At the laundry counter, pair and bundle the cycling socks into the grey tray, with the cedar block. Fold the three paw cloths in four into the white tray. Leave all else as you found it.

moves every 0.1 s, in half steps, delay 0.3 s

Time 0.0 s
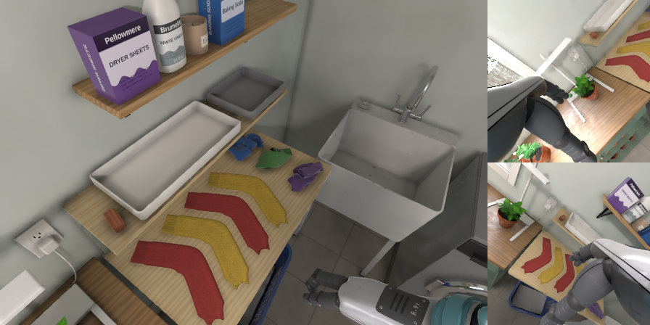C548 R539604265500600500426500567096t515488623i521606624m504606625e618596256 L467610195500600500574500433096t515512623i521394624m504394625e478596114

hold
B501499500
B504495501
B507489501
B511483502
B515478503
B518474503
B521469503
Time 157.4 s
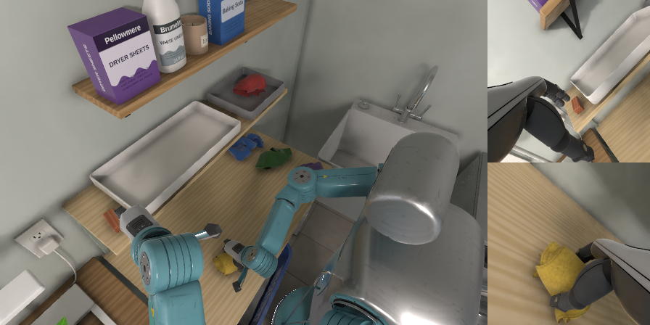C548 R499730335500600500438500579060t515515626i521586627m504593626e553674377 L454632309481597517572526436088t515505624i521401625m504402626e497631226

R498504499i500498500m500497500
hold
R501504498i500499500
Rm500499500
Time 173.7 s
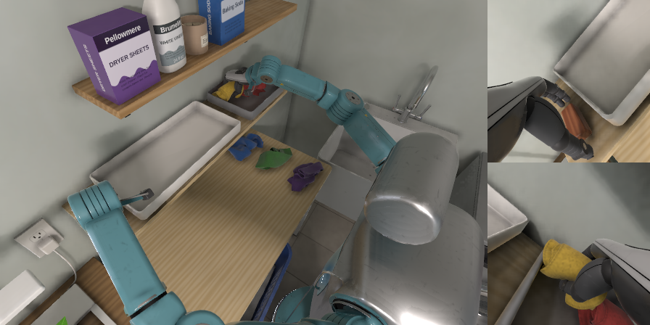C548 R490650464478596518427472562002t515542622i516560624m503559624e587635428 L424651330500600500571500429084t515502625i521404625m504404626e485628262

Rt504524488i503481492m501493496
Rt502507497i503491497m501501499
Rt501487502i503505501m500509501
Rt500481502i503512501m500512501
Rt500480502i503513501m500511501
Rt500485501i503510501m500505501
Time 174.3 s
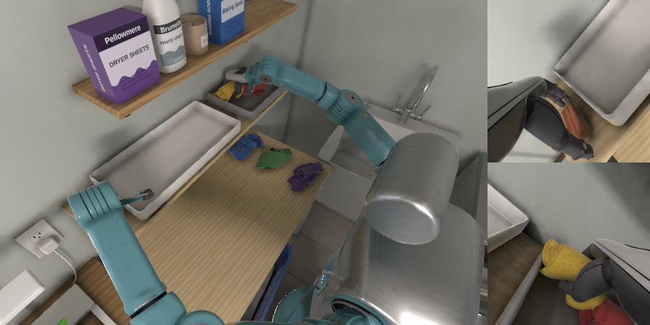C548 R490651464479596518427472562005t515540622i518560624m504561624e587635428 L424651330500600500571500429084t515502625i521404625m504404626e485628262

Rt500494500i502503500m500501500
Rt500498500i500499500
Rt500495500i499503500m500505500
Rt500493500i499504500m500506500
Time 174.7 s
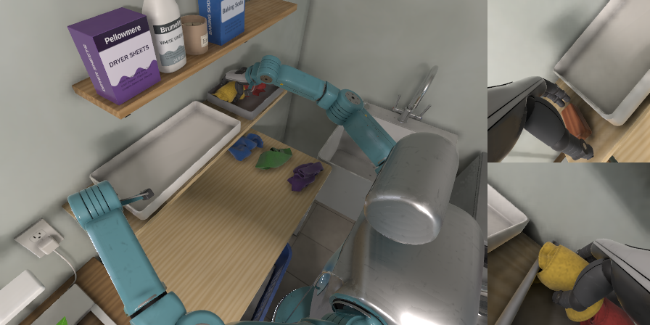C548 R490650464478596518427472562038t515520624i522574626m504572625e587635428 L424651330500600500571500429084t515502625i521404625m504404626e485628262

Rt500492500i500504500
hold
Rt500491500i500504500m500504500
Rt500488500i500507500m500507500
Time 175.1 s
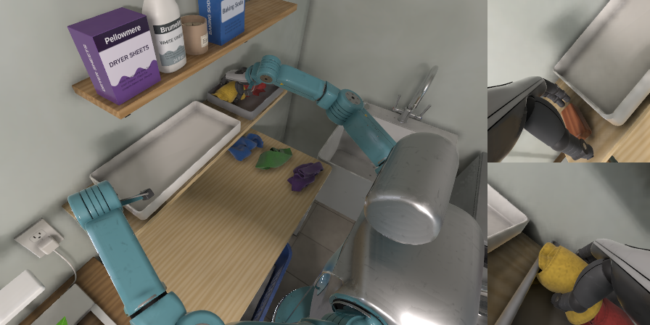C548 R490650464479596518427472562044t515517624i521576625m504577625e586635428 L424651330500600500571500429084t515502625i521404625m504404626e485628262

Rt500488500i500506500
Rt500489500m500503500
hold
hold
